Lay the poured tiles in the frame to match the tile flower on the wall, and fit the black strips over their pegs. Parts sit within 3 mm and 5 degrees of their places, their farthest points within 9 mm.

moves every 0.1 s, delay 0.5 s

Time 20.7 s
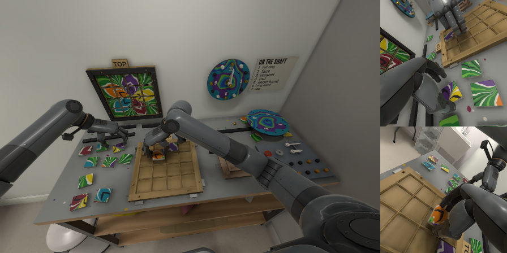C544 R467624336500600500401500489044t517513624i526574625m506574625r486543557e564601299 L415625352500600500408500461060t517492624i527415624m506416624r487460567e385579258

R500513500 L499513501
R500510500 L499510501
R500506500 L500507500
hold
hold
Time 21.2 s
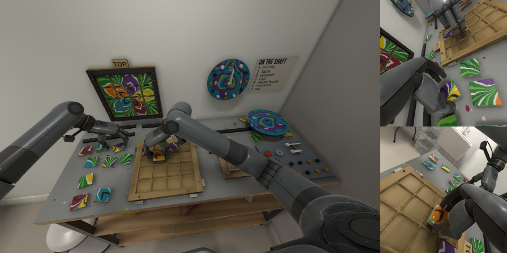C544 R467626336500600500401500488044t517513624i526574625m506574625r486543557e564602298 L415629352500600500408500461060t517492624i527415624m506416624r487460567e386581258

L500502500500500500500
Lt500499500m500499501
Rt500509499i500496499m500496498 Lt500498500i500503501m500502501
Rt500503500i500498500m500498500 Lt500496499i499505500m500505500
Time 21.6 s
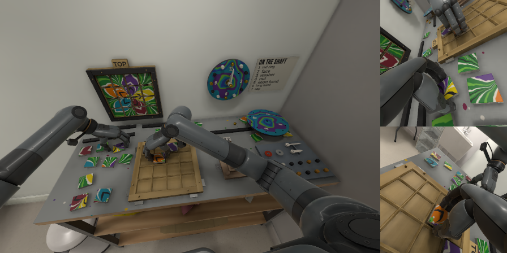C544 R467630336500600500401500488044t517513624i526574625m506574625r486543557e564603297 L414633352500600500408500461060t517492624i527415624m506416624r487460567e387582258

Rt500499500i500501500m500501500 Lt500496500m500505500
R500500500t500499500i500501500m500501500 L499502499t500496500i500504500m500505500
Rt500498500i500502500m500502500 L499501499t500495500i500505500m500505500
Rt500498500i500503500m500503500 Li500505500m500505500
Rt500495500i501507500m500507500r500499501 Lt500496500i500505500m500505500
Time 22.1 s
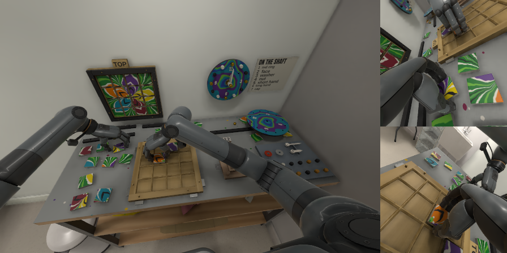C544 R467630336500600500401500488045t517513624i526574625m506574625r486543557e564603297 L415633353501600501408501461057t517490624i527417625m506417625r487460567e387582258

Ri501508500m500509500r500499505 Lt500501500i500505500m500499500
Rt500499500r500497507 Lt499500500i500501500m500501500
Rr500498507 Lt500495500i500501500m500502500
Rr500499505 Lt501490499i500503499m500504499r500500497
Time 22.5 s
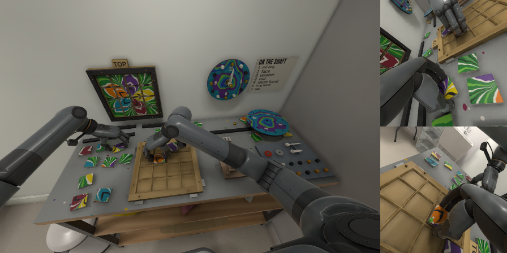C544 R467630336500600500401500488049t517511624i526576625m506576625r486543557e564603297 L415633352501600500408501461047t517486624i526421625m506423624r487460567e387582258

Rr500500503 Lt501488499i500505499m500505499
R500499500 Lr500500497
R500496500r500500501 Lt501489499i500506500m500506499r500500497
R503492501500501500500 Lr500500497
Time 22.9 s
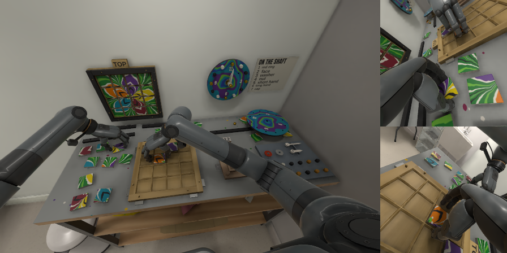C544 R467630336500600500401500488060t517508624i527584625m506585625r487540563e564603297 L415633352501600500408501461047t517487624i526423625m506423625r487460567e387582258

R510488503500504500500 L500500500r500500497
R519485505500508500500 L500498500
R532482508500512500500 L500494500r500500497
R543481512500515500500 L503488499500498500500e495493498
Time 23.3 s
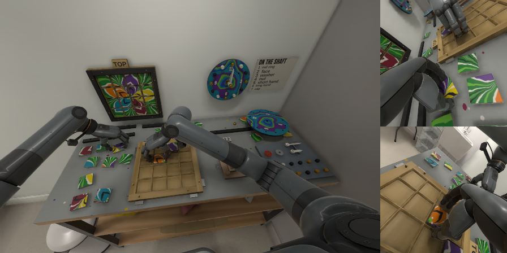C544 R467629336500600500401500488060t517508624i527584625m506585625r487540566e564603297 L414633352500600500408500461044t517485624i526423624m506424624r487460563e387582258

R549483513499517500500 L513482497500493500500
R551486513499519500500e531501481 L522480495500488500500r500499499
R551490513500519500500 L529485493500484501500
R552493513500518499500 L533490492500482501500
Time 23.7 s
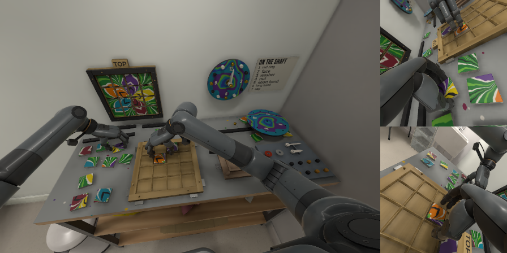C544 R476623338500600500400500500060t517508624i527584625m506585625r487540566e571602296 L415632352500600500408500461044t517485624i526424625m506424625r487460560e387581258

R551495513500517499500 L535493492500481500500r500499499
R548497512500516500500 L535495492500480499500
R541498510500514500500 L535496492500480500500
R535499508499512500500 L535497492501481500500
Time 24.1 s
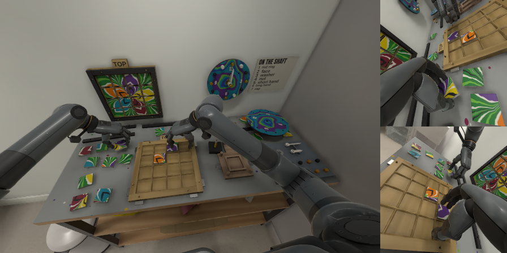C544 R497617344499600500404499527060t517508624i527584625m506585625r487540566e585603288 L423625351500600500416500446044t517485624i526424625m506424625r487459558e383579253

R532499507500511500500 L535498492501481500500
R531499507500511499500 L534499493500481500500
R529499507500510499500 L534499493500480500500
R528500506500509500500e506501488 L535500493500480500500
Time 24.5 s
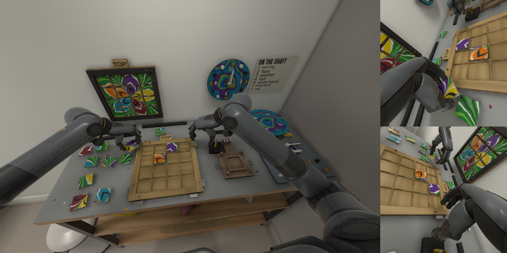C544 R518615348499600500413499549060t517508624i527584625m506585625r487540566e596601278 L438622347499600500435499424044t517485624i526424625m506424625r487458557e382581250

R527500506500509500500 L535500492500481500500
R527500506500510500500 L534500492501481500500
R527500506500509500500 L534501493501481500500
R529501506500510500500 L534501493500481500500
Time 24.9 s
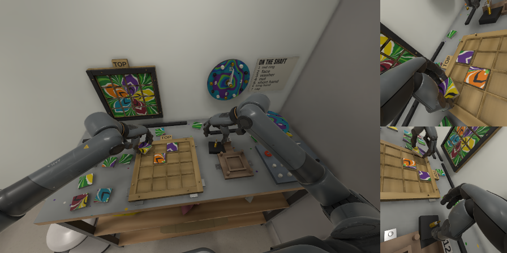C544 R530614351500600500421500561060t517508624i527584625m506585625r487540566e600601273 L451621344499600500456500410044t517485624i526424625m506424625r487458557e385585251

R536501508500512500500 L530502493500483500500
R543501510500514500500 L526504494500486500500
R549500510500516499500 L518504496500490500500
R551500511500517499500 L510503497500494501500
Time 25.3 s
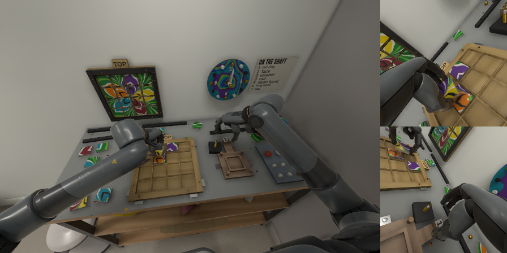C544 R542614353499600500431499572060t517508624i527584625m506585625r487540566e603601268 L466622341500600500484500401044t517485624i526424625m506424625r487458557e394594257

R548500510500517500500 L504502499
R544500509500515500500
R542500509500514500500
R540500509500513499500
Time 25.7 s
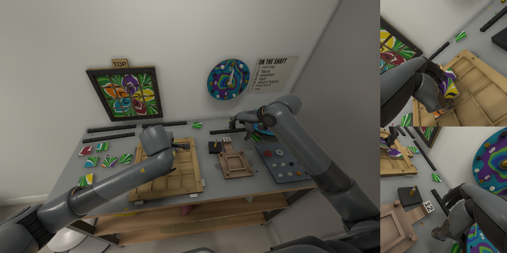C544 R562614358499600500448499586060t517508624i527584625m506585625r487540566e607600261 L479623338500600500509500400044t517485624i526424625m506424625r487458557e408600265

R540500508500513499500
R540500508500513499500
R540499509500513500500
R541498509501513500500
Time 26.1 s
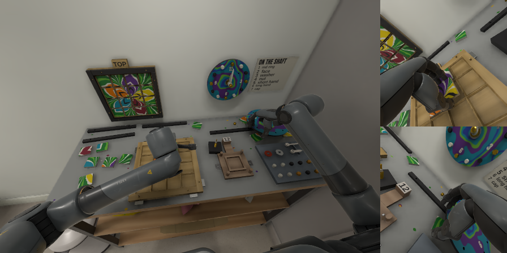C544 R582614362498600501470499595060t517508624i527584625m506585625r487540566e608599257 L481624338499600500511500401044t517485624i526424625m506424625r487458557e410601266

R542498509500513499500
R544497510500514499500
R546498511500514500500
R545502510500513500500
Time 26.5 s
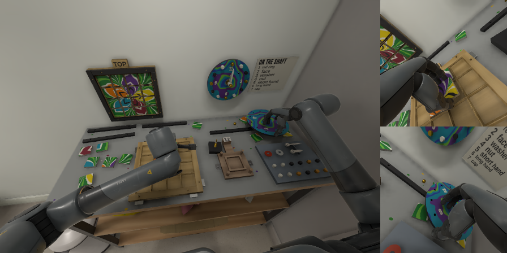C544 R600614365499600501489499599060t517508624i527584625m506585625r487540566e610598257 L481624338499600500511500401044t517485624i526424625m506424625r487458557e409601266

R535510508500509499500
R524517506501506499500
R513520505501503499500
R506519503500502499500
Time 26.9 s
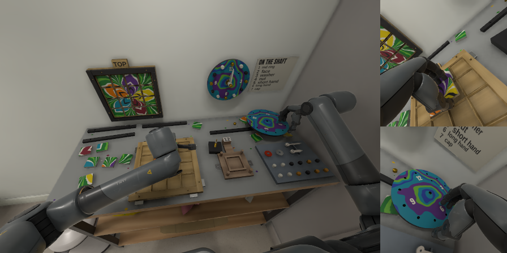C544 R620613369499600501510499600060t517508624i527584625m506585625r487540566e611595261 L481624338499600500511500401044t517485624i526424625m506424625r487458557e409601266

R502515502
R501510501
R500505500
hold
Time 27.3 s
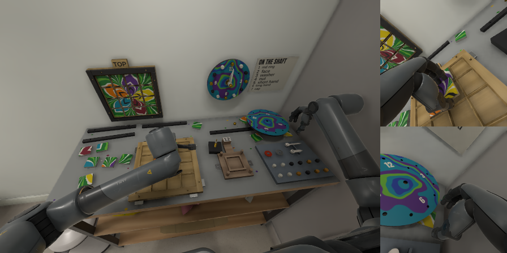C544 R631619372500600501520499598060t517508624i527584625m506585625r487540566e610595263 L480624338499600500511500401044t517485624i526424625m506424625r487458557e409601266

hold
hold
hold
R500505501 L500506500
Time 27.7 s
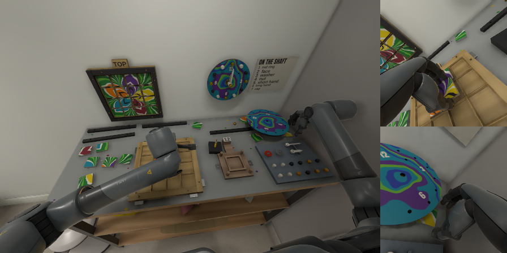C544 R632624373500600501521499598060t517508624i527584625m506585625r487540566e609596263 L480624338499600500511500401044t517485624i526424625m506424625r487458557e409601266

R499510501 L500512501
R499512502 L500511501
R499512502501500501500 L500506500
R499512502 L500503499
R499510501 Lt502489499r500499499
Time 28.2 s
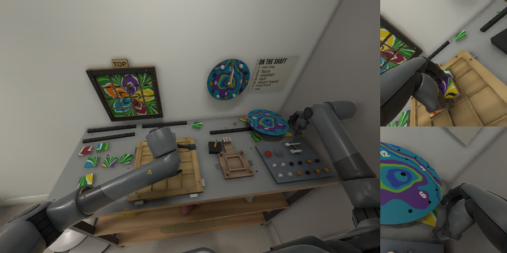C544 R632625373500600501521499598060t517508624i527584625m506585625r487540566e609596263 L481625338499600500511500401044t517485624i526424625m506424625r487458557e409601266

R500507501
R500506500 L500501500
hold
R500502500
